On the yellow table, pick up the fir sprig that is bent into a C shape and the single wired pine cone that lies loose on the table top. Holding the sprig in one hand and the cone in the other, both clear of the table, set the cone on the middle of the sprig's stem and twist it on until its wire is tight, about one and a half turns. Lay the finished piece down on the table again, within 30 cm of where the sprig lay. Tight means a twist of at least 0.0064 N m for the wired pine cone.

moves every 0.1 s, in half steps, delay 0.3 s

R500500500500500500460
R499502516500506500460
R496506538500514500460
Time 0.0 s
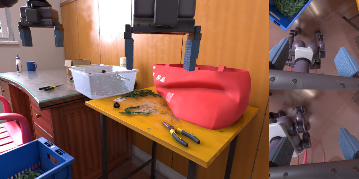C514 R515510327500600499600500498094e573424277 L430500392500600500600500498094e348462364

R493512568500530500460
R490518594500546500460
R489520612501560501500
R488520622501570501500
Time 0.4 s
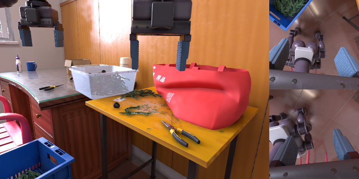C514 R515511332500600499600500492066e574429278 L430500392500600500600500498094e348462364

R488520625500576500500
R487520626500582500500
R488522625501584499500
R488522625503584500500
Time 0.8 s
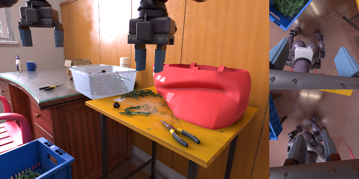C514 R512515358499600499583500444033e570459295 L430500392500600501600500498094e348462364

R488520625503580500500
R488520625503576500500
R489520623501566499500
R489520620501556499500e428518583
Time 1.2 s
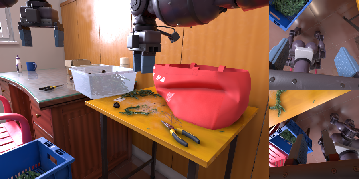C514 R510520383499600499539500408033e559473312 L430500392500600501600500498094e348462364

R492518606503540500500e435506573
R494514584503520500500
R499510552
R500504525
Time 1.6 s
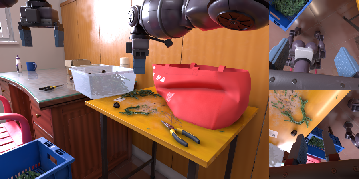C514 R507524407500600499500499400033e544478329 L430500393500600500600500498094e348462364

hold
hold
hold
hold
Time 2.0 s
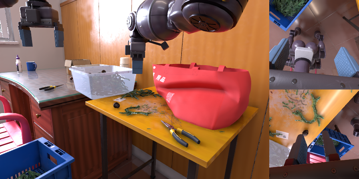C514 R507525414500600500498500400033e539478334 L430500393500600500600500498094e348462364

hold
R503500500
hold
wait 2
R500502500 L500502500
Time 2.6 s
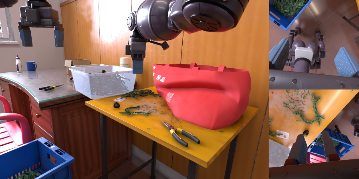C514 R507525414500600500498500400033e540478334 L430500392500600500600500498094e348462364

R501514499e497522500 L500514500e501526501
R500534497497500500500e497552500 L500532500497500500500e502556507
R500556497e499578504 L500552500e502584513
R499564501497500500500e501586504 L500562503497500500500e500592517
R500564500e501586504 L500562500e500594517
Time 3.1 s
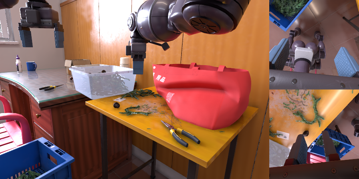C514 R507528413500600500498500400033e539482334 L430503392500600500600500498094e348467364

R499554499e504576504 L501552499500500500500e500584520
R500548500499500499500e507570507 L500546500e502576521
R500546500e507568507 L501544501e502574524
R500544500e510568507 L500544500e502576524
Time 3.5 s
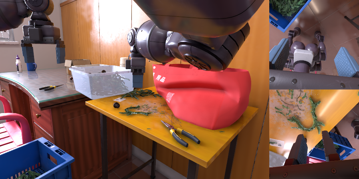C514 R507540413500600498498498400033e539496334 L430514392500600498600500498094e348482366

R500542500e510568507 L500542500e505578524
R501538501e507570507 L500538500e505578524
R500536500501500501500e506572506 L500536500e507578524
R500526503e506570508 L500528500501500501500e510574527
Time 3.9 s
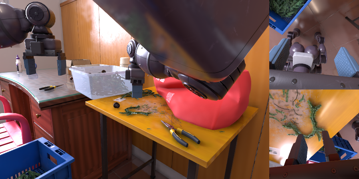C514 R507551413500600497498497400033e541513336 L430525392501600498600499498094e348502372

R500512503503500500500e506564511 L500516500503500500500e513566529
R499496504504500499500e497542509 L500500500503500500500
R500492503e494518503 L500492500503500500500
hold
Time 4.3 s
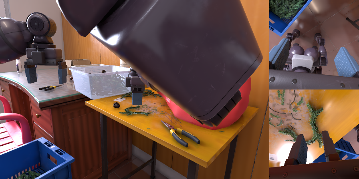C514 R507556413500600499498499400033e543528337 L430531392500600499600500498094e350517377

L500506497
hold
R500506500
R500514497500498500500e508494497
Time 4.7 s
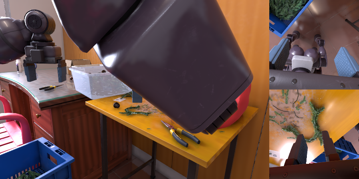C514 R507555414500600500498500400033e542530338 L430529392500600501600500498094e351517378

R499536496499496501500e515490493
R499556496499496501500e511498488
R500556497
R500546497500498500500
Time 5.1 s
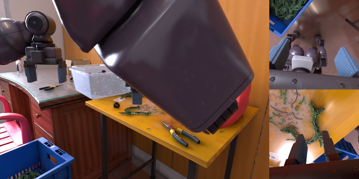C514 R507559413500600500499500400033e543529337 L430529392500600500600500498094e351518378

R500534500
R500520500
hold
hold
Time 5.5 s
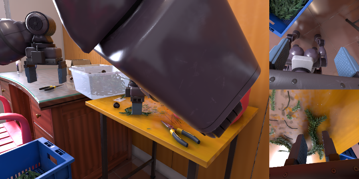C514 R507568413500600499501499400033e543531336 L430529393500600500600500498094e351518378

R500510500500500500475 L500502500500500500460
L500500500500500500460
L501500501500500500460
hold
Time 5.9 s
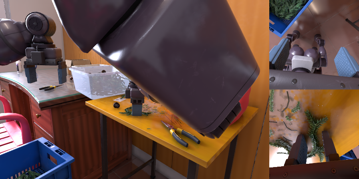C514 R507568413500600499501499400033e543530336 L430530392500600500600500498094e351518378

R499508501501500501500 L501500501500500500460
L500500503500500500470
hold
hold
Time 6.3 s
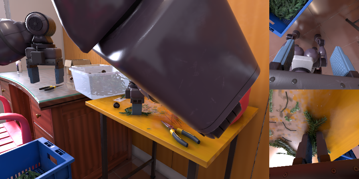C514 R507568413500600499500499400009e543531336 L430530392500600500600500498060e351518378

R500506503 L500500500
R499488501 L499498499500500489500e479494499
R497462503501498501500 L496494496501500476500e453490497
R492422500501482501500e522458518 L493488496501498459500e425484491
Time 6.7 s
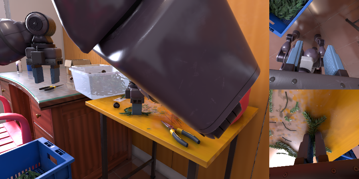C514 R507568413500600499500499400009e543531336 L430530392500600500600500498044e351518378

R483394495503460500500e543416530 L494484492501498448500e418506473
R470384491501428499500e557376541 L497482492500498439500e421536452
R457388487499402499500e543380545 L498484490499498435500
R442404483499386499500e521396545 L500480492500498434500
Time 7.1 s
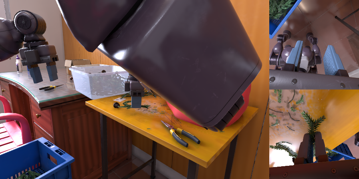C514 R505554413500600500513500401009e547522339 L429527392525597501597475499044e338516376

R426424479499380499500e498432545 L501478490500498434500
R418438476499380499500e488440547 L506476491502498432500
R412448476497382500500e477454550 L508476491500496434500
R406452476500382500500e470454554 L515476493500496434500
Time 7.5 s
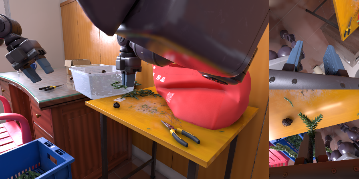C514 R494534410501600500577500436008e553501348 L429523389566575502575434500044e326529363

R402456472500382500500e461460557 L521476493502498435500
R399458472500388500500e453458560 L525482497502498432500
R398456473499398499500e446456562 L531482499502498435500
R409462476500424500500e447462555 L547486501501498450500
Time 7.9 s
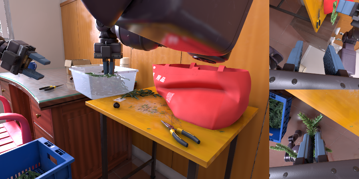C514 R478525406501600500600499504008e549494356 L431518388590543503543410501044e324540350

R433470483500456500500e458460540 L562490502501498467500
R464486491499482501500e479472522 L565498502500498483500
L552500501
R499500499 L530500501
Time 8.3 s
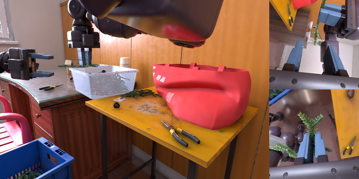C514 R459517401501600501578499562008e539486368 L438515388600505505505400500044e333554336

R501502501500500500500
hold
hold
R500500500
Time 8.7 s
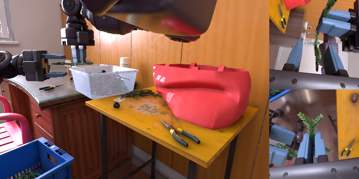C514 R456516400501600500575500566008e536482371 L447515388600500505500400500044e343556336

hold
R497500500
hold
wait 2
L500494503500500500482
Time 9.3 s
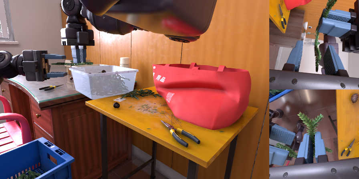C514 R455516400501600500575499566008e536482371 L447514388600500505500400500044e343556336

L500490503
L500490503
hold
hold
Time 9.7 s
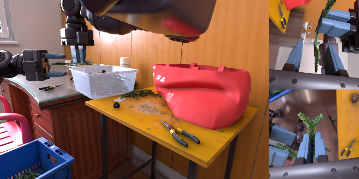C514 R455516400501600500575499566008e536482371 L447513389600500505500400500044e343556337

hold
hold
hold
L500500500500500500481
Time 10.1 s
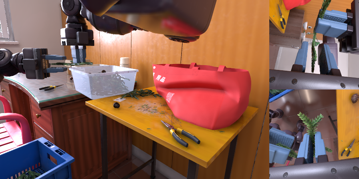C514 R455516400501600500575499566008e536482371 L447513389600500505500400500026e343556337

hold
hold
hold
hold
hold
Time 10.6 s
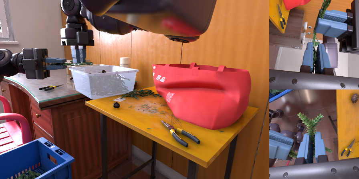C514 R455516400501600500575499566008e536482371 L447513389600500505500400500008e343556337

R500500500500500500524
hold
hold
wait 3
R503488497
